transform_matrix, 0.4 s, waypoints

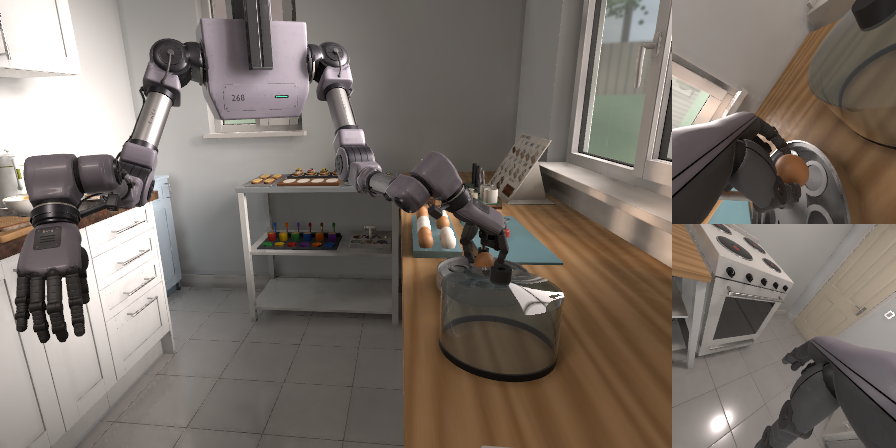R 592 -425 986, 0 0 -100, 100 0 0, 96, tips 15 -12 123, 26 105 124, 5 106 125, -16 106 122, -40 102 103. L 609 345 946, -16 18 -97, -67 -74 -3, 22, tips 15 -21 124, 23 -72 125, 5 -45 63, -12 -43 56, -28 -40 51. Base. Camera 1282 -264 1276, -90 35 -27, 37 93 -4
right matrix: 0.000 1.000 0.000 0.592 1.000 0.000 -0.001 -0.425 -0.001 0.000 -1.000 0.986; gripper: 0.096; thumb: 0.015 -0.012 0.123; index: 0.026 0.105 0.124; middle: 0.005 0.106 0.125; ring: -0.016 0.106 0.122; little: -0.040 0.102 0.103
left matrix: 0.725 -0.669 -0.165 0.609 -0.644 -0.743 0.184 0.345 -0.246 -0.027 -0.969 0.946; gripper: 0.022; thumb: 0.015 -0.021 0.124; index: 0.023 -0.072 0.125; middle: 0.005 -0.045 0.063; ring: -0.012 -0.043 0.056; little: -0.028 -0.040 0.051
base: 0.000 0.000 0.000

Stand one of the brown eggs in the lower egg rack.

right matrix: 0.000 1.000 0.000 0.592 1.000 0.000 -0.001 -0.424 -0.001 0.000 -1.000 0.986
left matrix: 0.725 -0.669 -0.165 0.610 -0.644 -0.743 0.184 0.345 -0.245 -0.027 -0.969 0.939; gripper: 0.007; thumb: 0.016 -0.035 0.121; index: 0.022 -0.059 0.122; ring: -0.012 -0.043 0.055; little: -0.028 -0.041 0.051
